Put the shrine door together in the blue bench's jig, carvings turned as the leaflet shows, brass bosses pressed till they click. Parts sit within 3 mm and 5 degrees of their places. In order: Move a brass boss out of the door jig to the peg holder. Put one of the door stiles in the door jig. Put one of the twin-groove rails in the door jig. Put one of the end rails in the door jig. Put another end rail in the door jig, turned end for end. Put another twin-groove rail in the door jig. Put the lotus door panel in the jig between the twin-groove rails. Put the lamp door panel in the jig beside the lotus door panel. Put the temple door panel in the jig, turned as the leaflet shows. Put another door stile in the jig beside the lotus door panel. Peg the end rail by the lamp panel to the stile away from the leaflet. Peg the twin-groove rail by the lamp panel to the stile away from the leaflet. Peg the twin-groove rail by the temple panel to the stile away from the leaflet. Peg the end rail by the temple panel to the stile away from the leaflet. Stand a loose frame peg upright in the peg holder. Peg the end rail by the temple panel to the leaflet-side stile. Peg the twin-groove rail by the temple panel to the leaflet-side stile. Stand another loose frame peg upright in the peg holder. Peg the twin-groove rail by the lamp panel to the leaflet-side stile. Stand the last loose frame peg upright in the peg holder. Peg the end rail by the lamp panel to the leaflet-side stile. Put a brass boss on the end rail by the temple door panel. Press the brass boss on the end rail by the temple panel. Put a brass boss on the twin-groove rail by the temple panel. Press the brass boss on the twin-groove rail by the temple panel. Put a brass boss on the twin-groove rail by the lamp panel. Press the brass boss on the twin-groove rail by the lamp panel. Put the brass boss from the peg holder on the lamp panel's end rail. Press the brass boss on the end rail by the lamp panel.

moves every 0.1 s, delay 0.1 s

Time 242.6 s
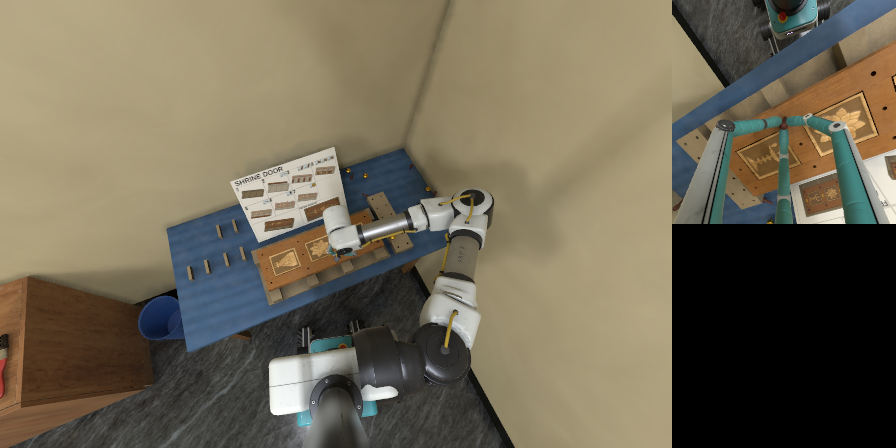C564 R507765346509600502420506560009t500489699i509505699m490506699e588667339

hold
hold
R499503499
R499508499
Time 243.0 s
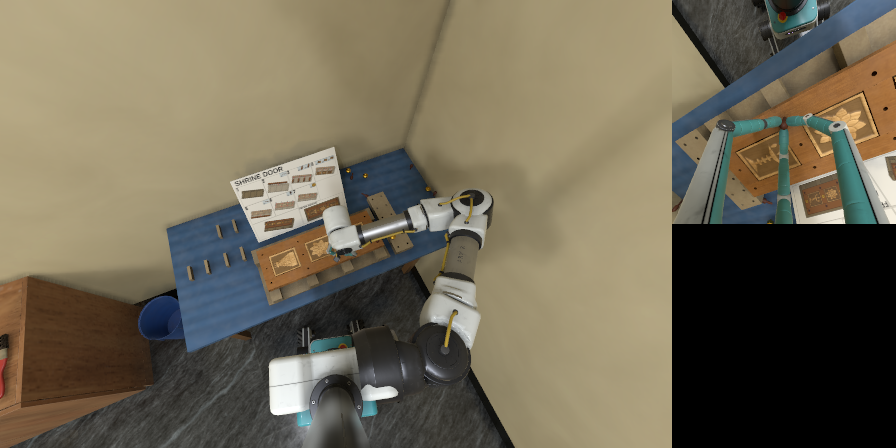C564 R507765346509600502420506560009t500489699i509505699m490506699e588667339

R499511499
R499511499
R499507499
hold
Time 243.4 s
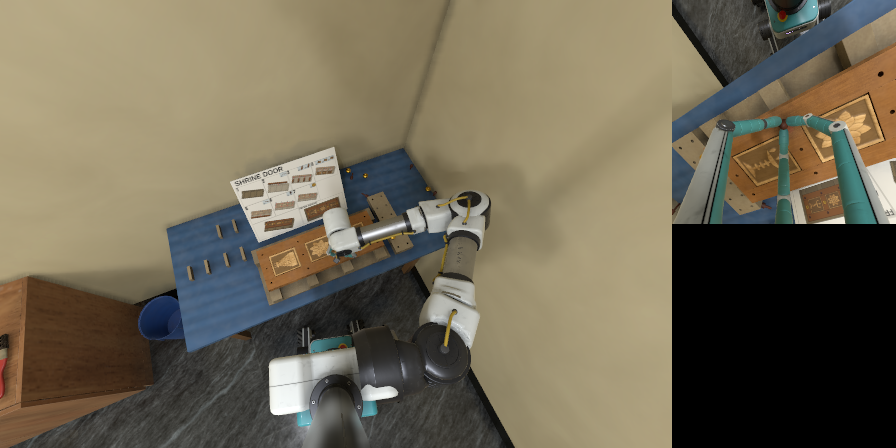C564 R507769346509600502420506560009t500489699i509505699m490506699e587669339

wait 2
Rt500506498i492496497m508494497
Rt500501500i500500501m501500500
Rt500499500i501501500m499501500
Rt500499500i502501500m499501500
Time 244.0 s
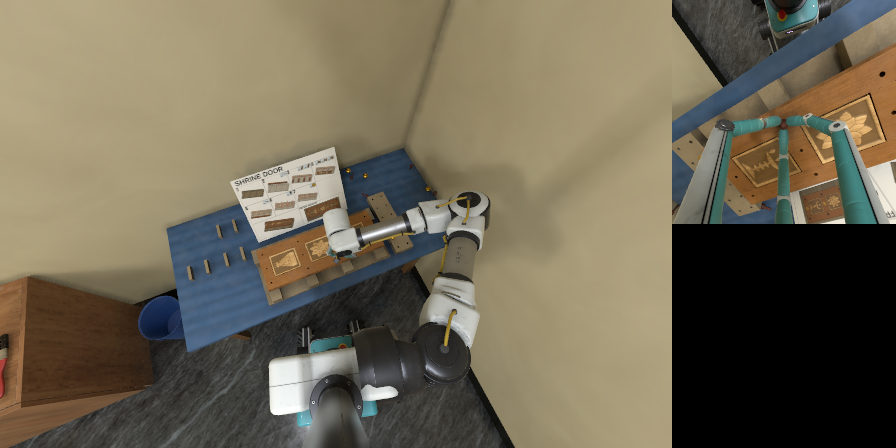C564 R507769346509600502420506560011t500488699i509505699m488506699e588669339

Rt500498500i502501500m499501500
Rt500498500i502501500m498501500
Ri503502500
Rm500500499
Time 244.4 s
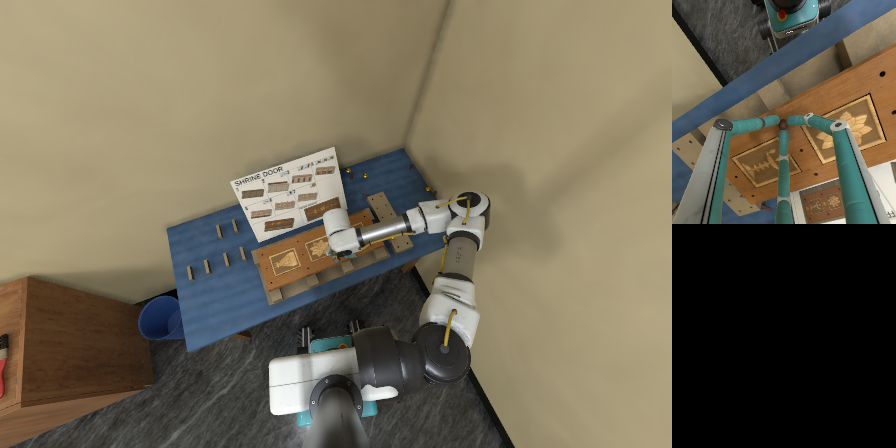C564 R507769346509600502420506560015t500485699i511506698m486507699e588669339

R499494499
R498485499i502502501
R502475502i502501501m500500501
R509469508501500498500t500499500m499501501e511478498
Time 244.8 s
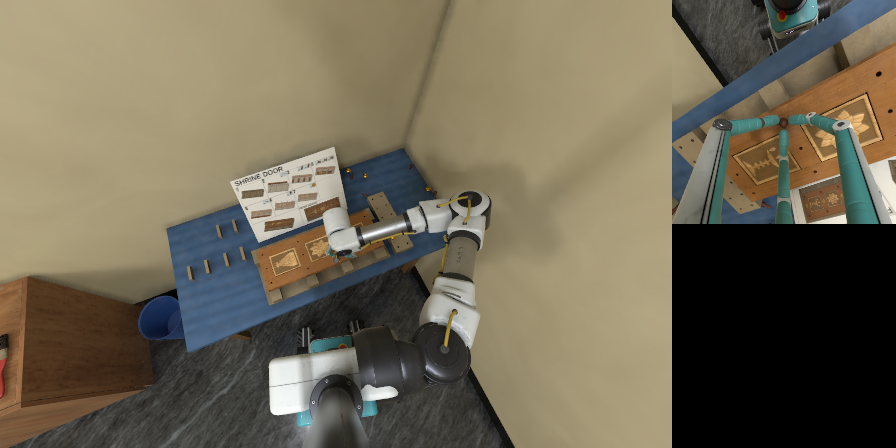C564 R507766346509600502420506560017t500485699i513508699m487507699e588668338

R522471517501500497500e518476494
R535480527502500496500
R545490534502500495500
R551496538502500495500
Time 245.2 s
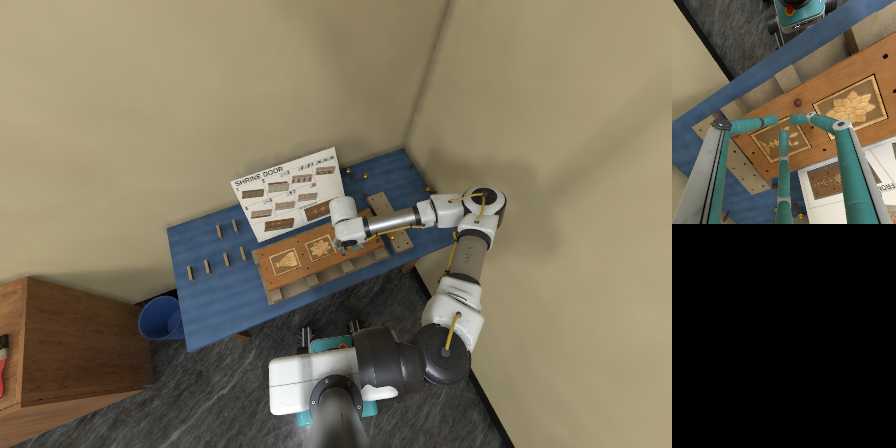C564 R518758354512599504421507560019t500484699i514508699m486508699e595661336

R552498539502500495500
R552499540502500496500e526493483
R552500540502500496500e522493485
R552500540502500495500e520493486
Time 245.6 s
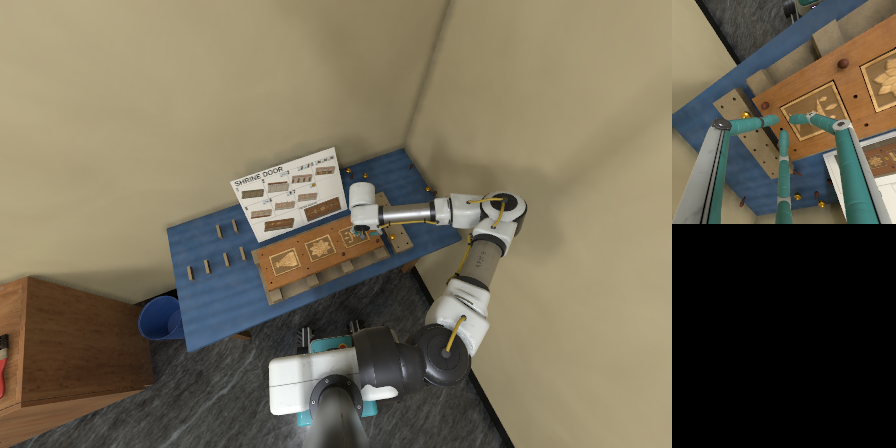C564 R536758369517598506421510561019t500484699i514508699m486508699e604659330

R552500539502500495500e516497488
R552499539503500495500e514498489
R552499539503500496500e512498490
R552500539503500496500
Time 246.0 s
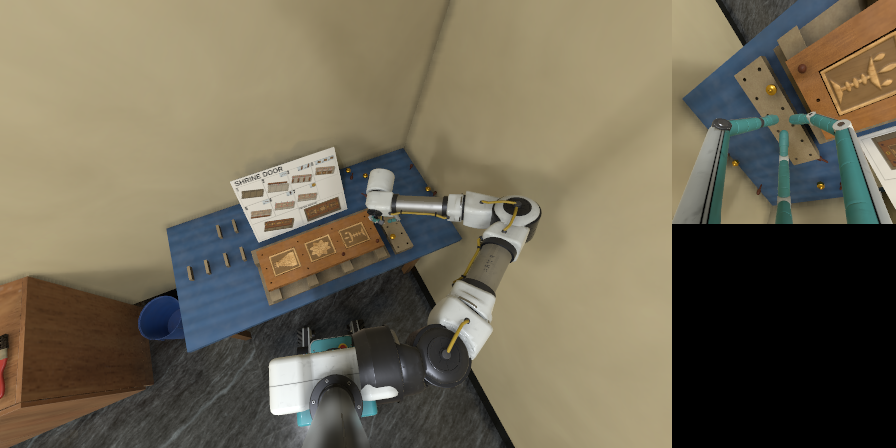C564 R554759383522597508422513561019t500484699i514508699m486508699e608658327

R552500539502500496500
R552500539502500495500
R552499539503500495500
R552499539503500495500
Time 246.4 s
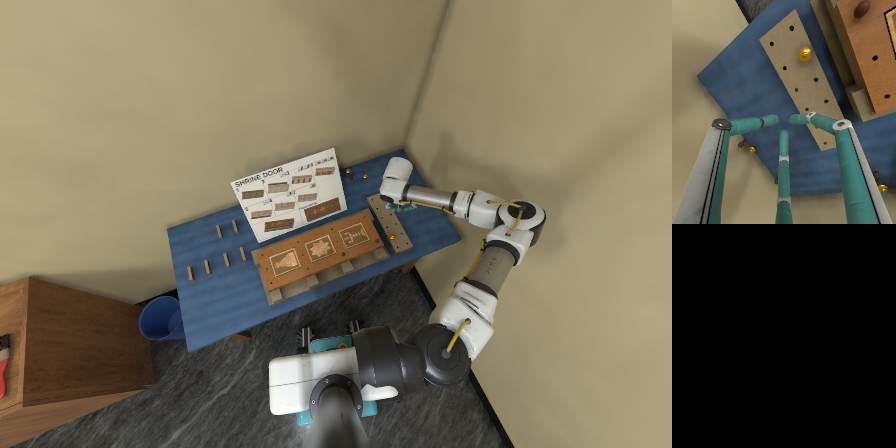C564 R572760397526596510422515561019t500484699i514508699m486508699e610659325

R553500539503500496500e499501501
R552500539502500496500
R552504538503500495500
R550509538503500495500
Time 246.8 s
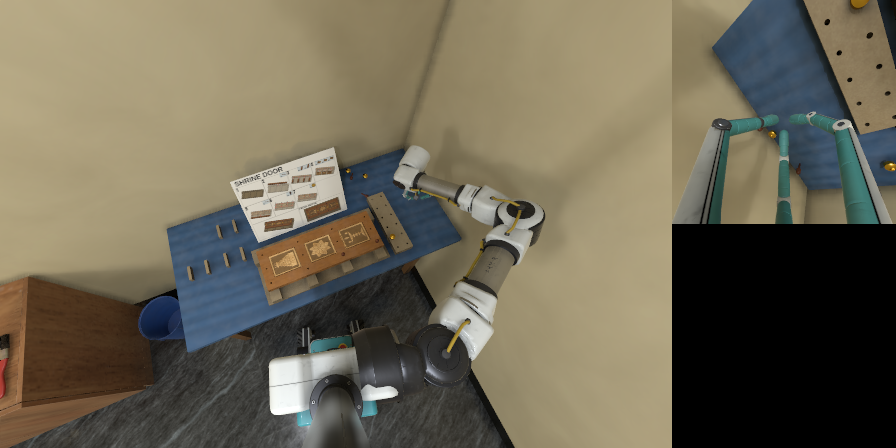C564 R590760411531594512423517562019t500484699i514508699m486508699e609658326

R548521533503500495500
R543532528503499495500
R534536520e481523512
R524533512502499497500
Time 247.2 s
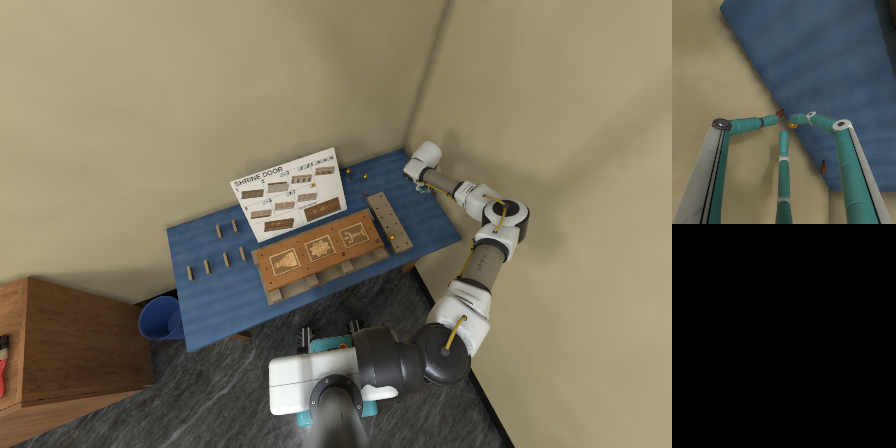C564 R606770422535593514424520562019t500484699i514508699m486508699e603665329

R513522506502500498500
R505511501
hold
hold
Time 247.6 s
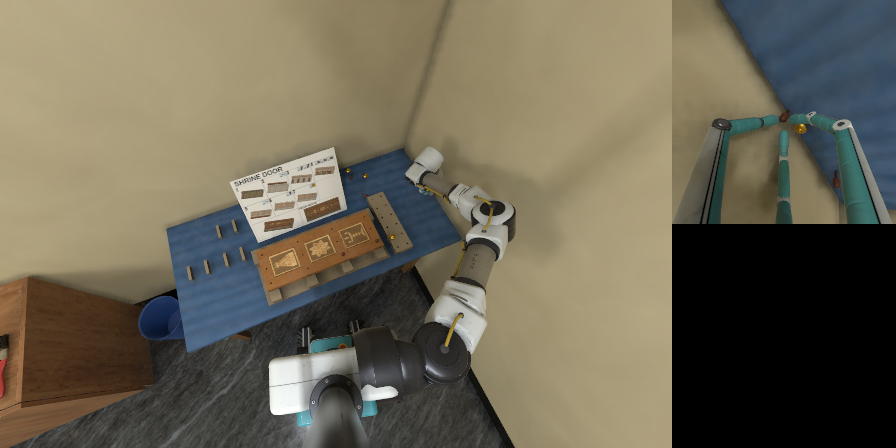C564 R609775423537592515424520562019t500484699i514508699m486508699e601668331

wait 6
R499498498
hold
hold
R502504499
R504510499
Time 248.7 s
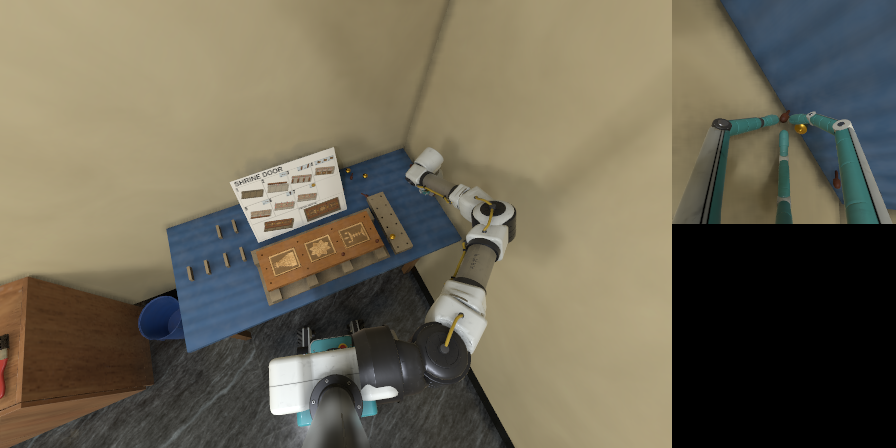C564 R610776423537592515424520562019t500484699i514508699m486508699e601668331

R505515500
R505514500
R503509500
R501503499
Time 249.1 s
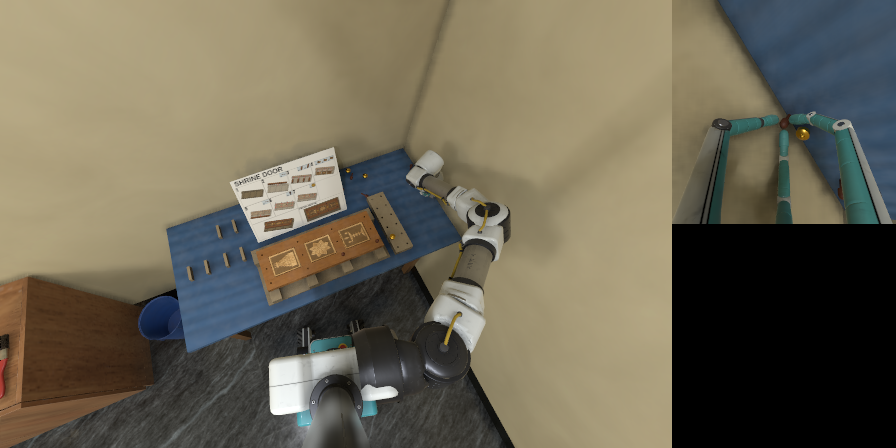C564 R612781424537592515424520562019t500484699i514508699m486508699e599672331

hold
Rt500503500i498499500m502499500
Rt500505500i496498500m504498500
Rm504498500
Rt500505500i496498500m504498500
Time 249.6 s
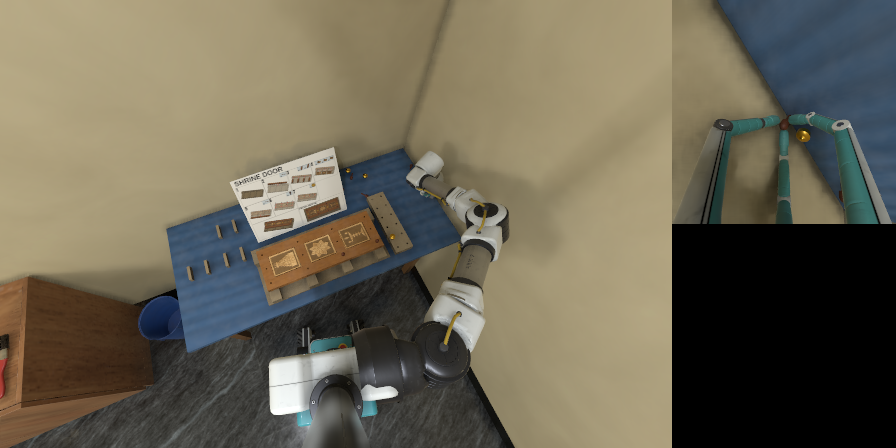C564 R612781424537592515424520562014t500487699i512507699m488507699e599672331

Rt500502499i498498499m503498499
hold
hold
Ri497499499
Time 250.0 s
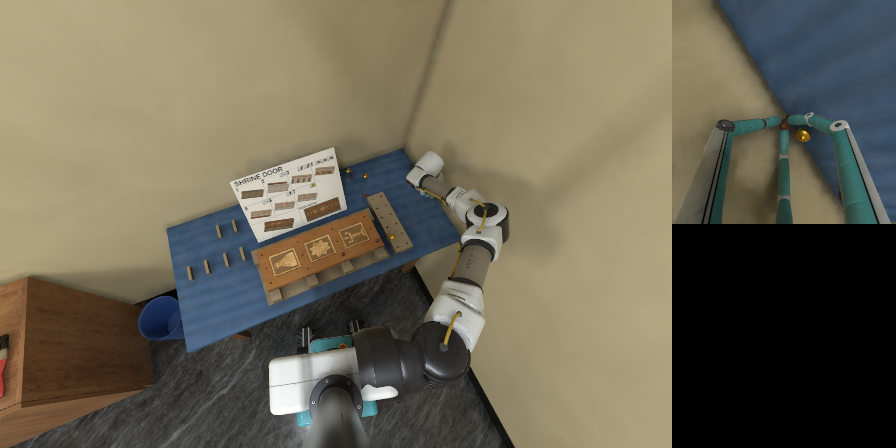C564 R612781424537592515424520562012t500488699i511506699m489507700e599672331

Ri497500499
hold
hold
R497489498
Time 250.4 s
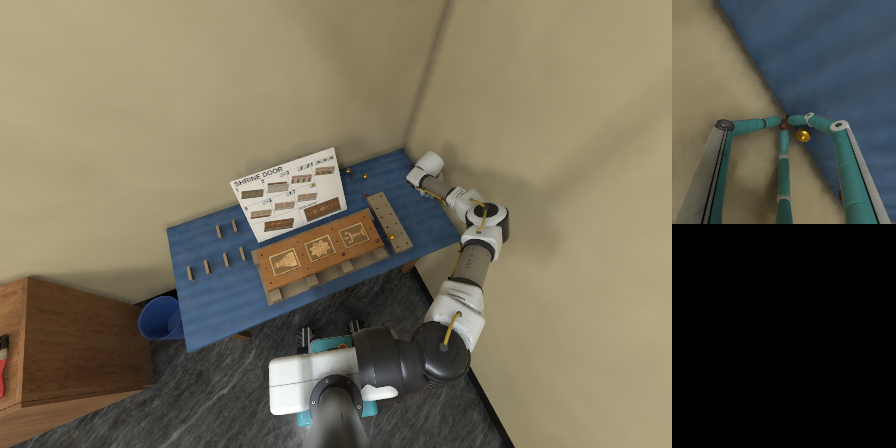C564 R612781424537592515424520562012t500488699i511507699m489506700e599672331

R494479496
R486471488
R478470477499500501500
R470471466e524479485
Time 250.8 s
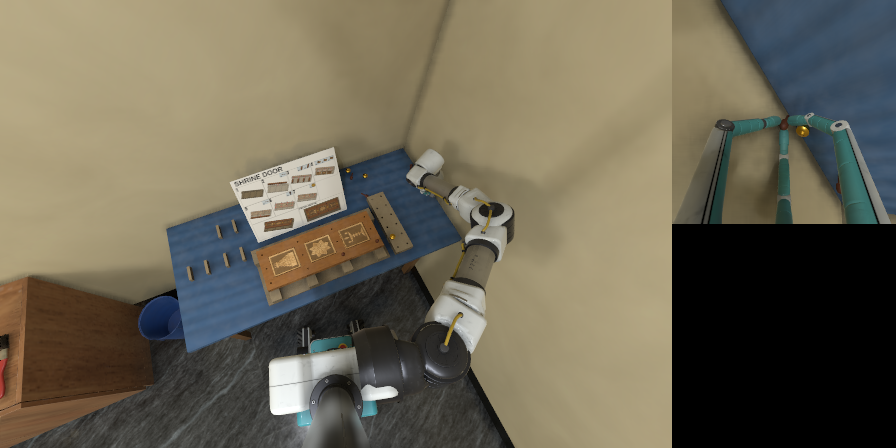C564 R609775422537592515424520562012t500488699i511507699m489506700e604667328

R464474458499500502500i499498500e525481483
R459476452499500502500e523483483
R458477450498500503500
R457478451
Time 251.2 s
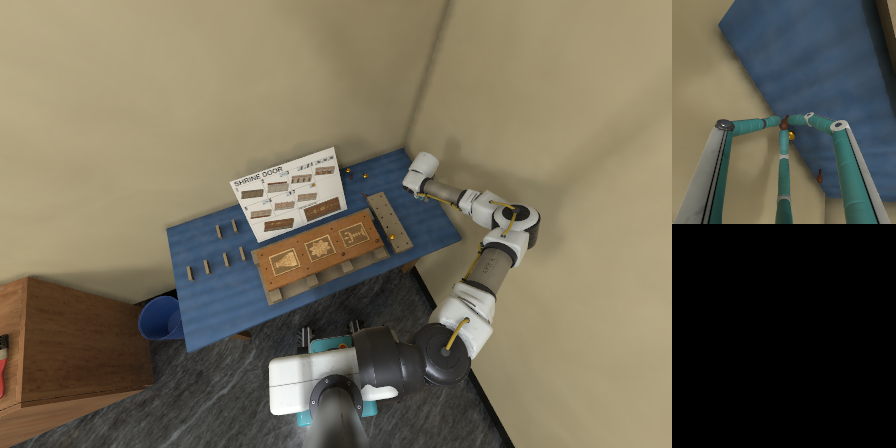C564 R597767408535593515424519562012t500488699i512506700m489507700e613660322

R455479453498500503500t500501500i497499499
R452482454498501503500
R450485457498501503500e503495497
R447489460e497496503
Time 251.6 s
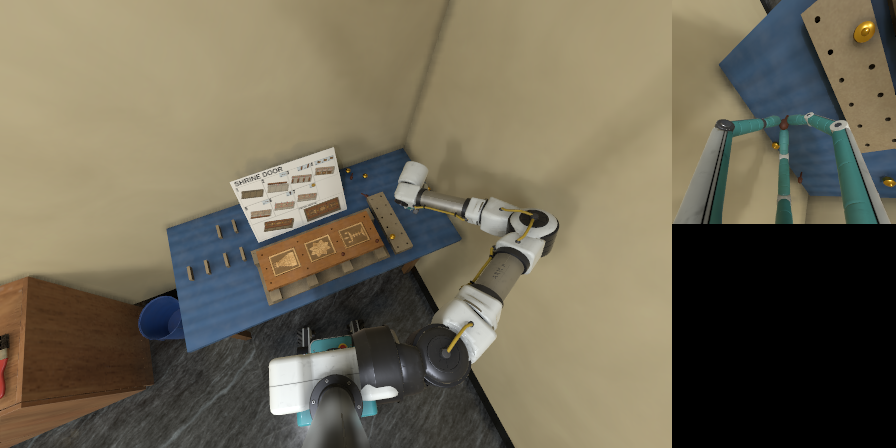C564 R582760392532594514423517562012t500488700i511506700m489506700e616658319

R444492463498500502500e491498509
R442495465498500503500e487500513
R441497466e482501517
R441498467499500503500
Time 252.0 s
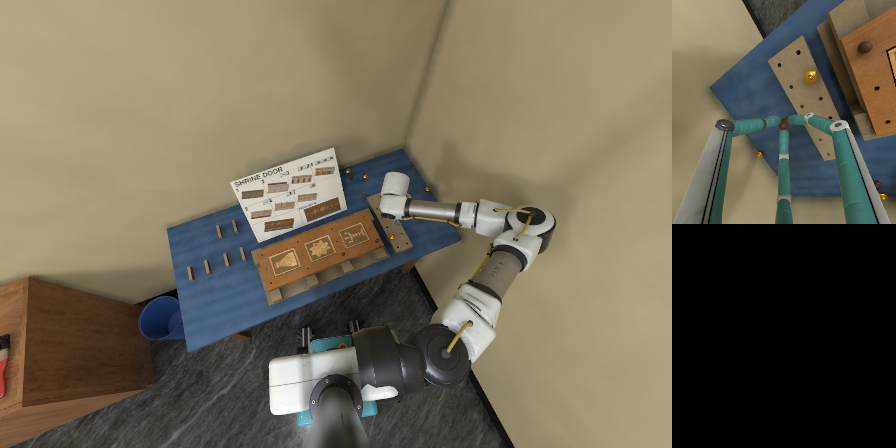C564 R563758380529595512423516561012t500488700i511506700m489506700e612658323

R440498467499500503500
R440499467
R440499468498500502500e470506522
R440499468498500502500e469503522
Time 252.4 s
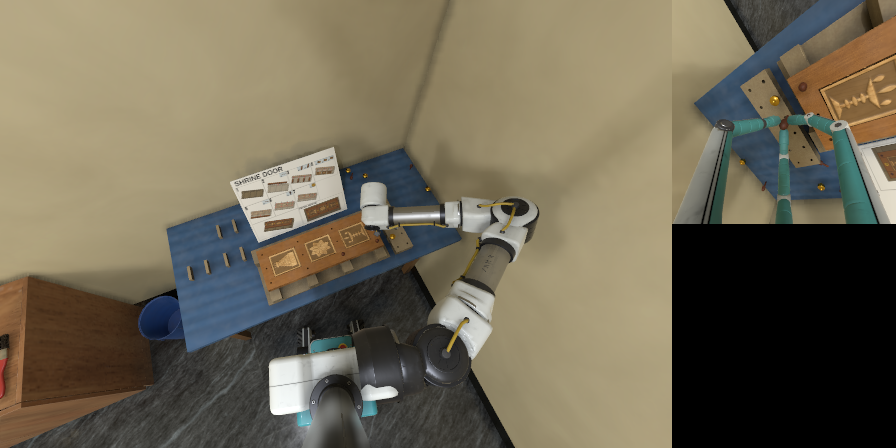C564 R543758369527596511422514561012t500488700i511506700m489506700e603660331

R440499468498500503500
R440499467499500503500
R441499468499500503500
R440499468499500503500
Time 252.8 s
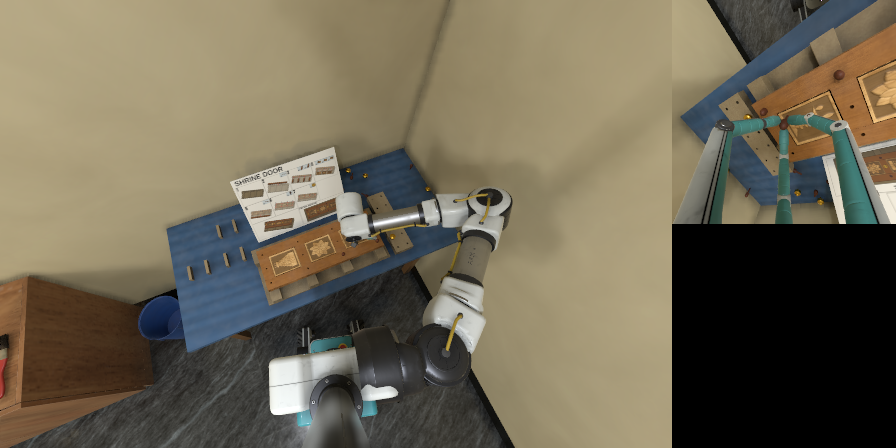C564 R523758358524597510422513561012t500488700i511506700m489506700e590662338

R440499468499500503500e455507518
R440499468499500503500
R440498468499500503500
R441499467498500503500
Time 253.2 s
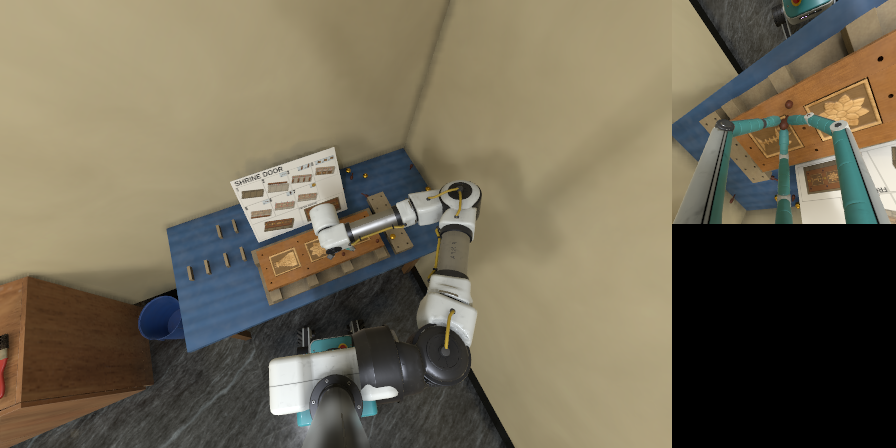C564 R502758347521597509421511561012t500488700i511506700m489506700e573665344

R441499468
R443501469499500503500
R447502471499500503500e453509504
R458505476
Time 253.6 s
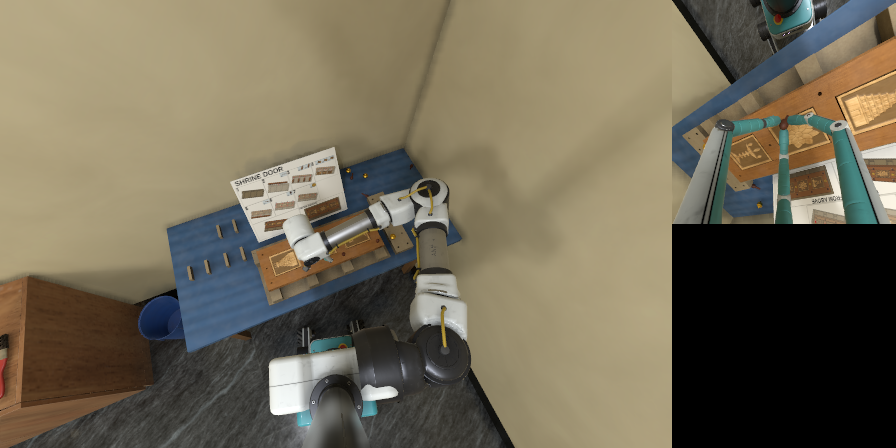C564 R483758336518598507421510561012t500488700i511506700m489506700e556669347

R470508483
R484507490
hold
hold
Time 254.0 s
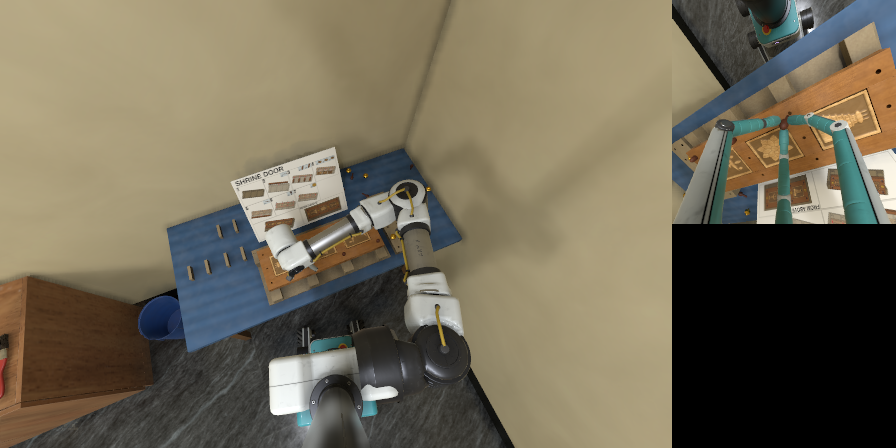C564 R474761331517598507421510561012t500488700i511506700m489506700e549671347

hold
R499499499
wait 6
R499500499
hold
hold
R497503499503500494500
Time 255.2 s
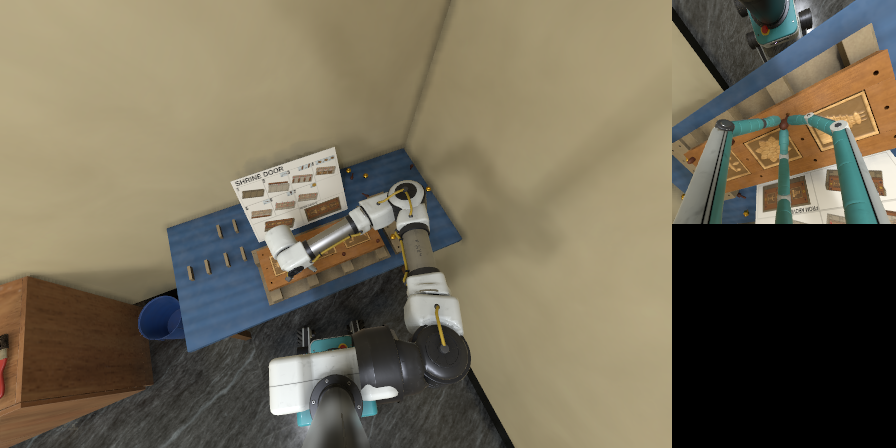C564 R473761331517598507421509561012t500488700i511506700m489506700e548671347

R496506499505500490500
R495508499504500490500
R497508499
R499507499
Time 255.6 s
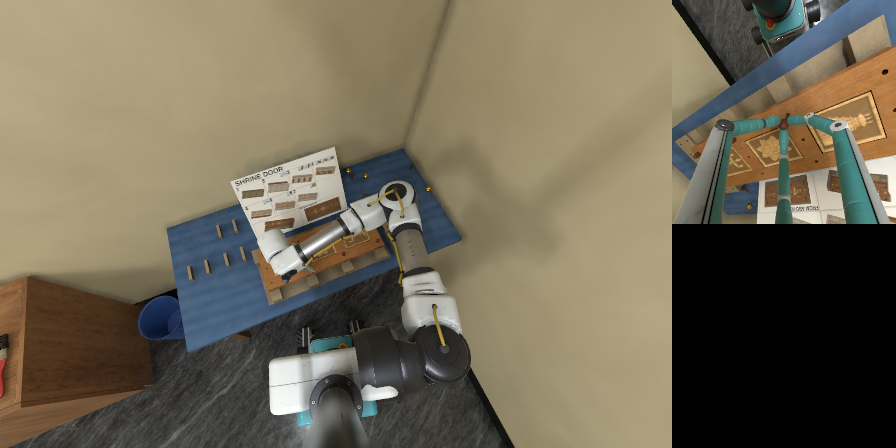C564 R473763331525596511422514561012t500488700i511506700m489506700e540672346

R500507499
R500505499
hold
hold
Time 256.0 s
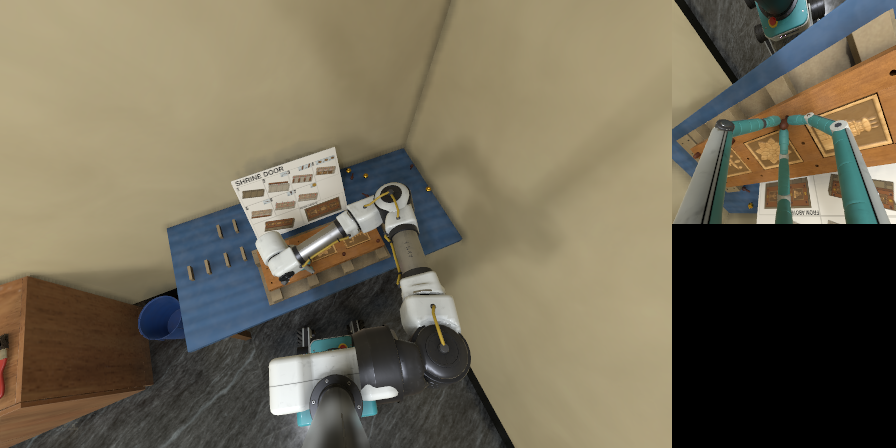C564 R473765331526596511422515561012t500488700i511506700m489506700e540673346

hold
R499503499
R499506499
R499509499
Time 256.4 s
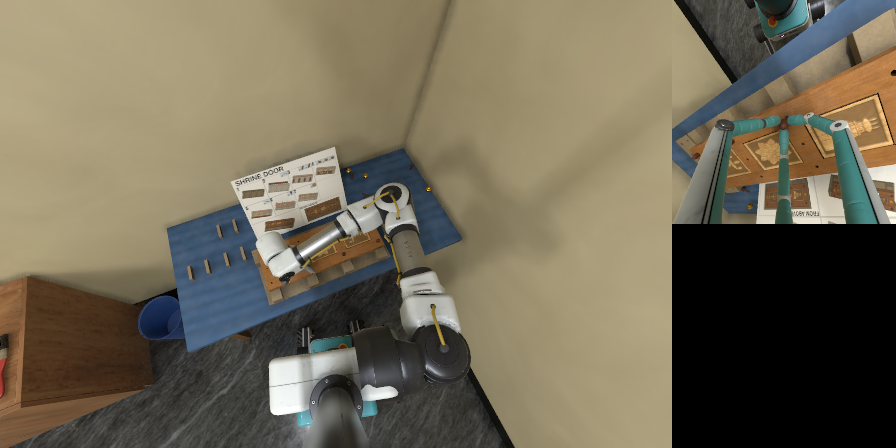C564 R473766331526596511422515561012t500488700i511506700m489506700e540673346

R499508499
hold
hold
hold
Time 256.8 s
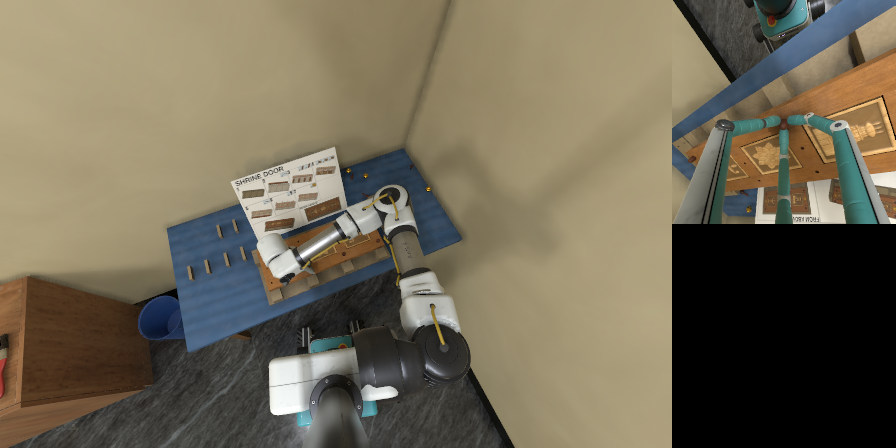C564 R473769331526596511422515561012t500487700i511506699m489506700e540675346

Ri499500499m501498499
Rt500501500i499500500m500499500
R500500499t500499500i501500500m500501500
Ri502501500m499501500
